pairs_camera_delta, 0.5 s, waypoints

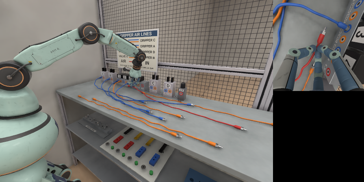R -30 -47 1028, -20 79 58, 70 -30 65, 1, tips 0 -15 147, 6 1 149, -4 1 148. Base. Camera 366, -2 -94 -34

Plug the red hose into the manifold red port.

position x=+2 y=-16 z=-27 rotation rx=+3.1 ry=+19.3 rz=+9.2 grip=+8 thumb thumb_x=+0 thumb_y=+14 thumb_z=-7 index index_x=-22 index_y=-10 index_z=-15 middle middle_x=+19 middle_y=-10 middle_z=-13 | base forward=+0 left=+0 turn_left=+0.0
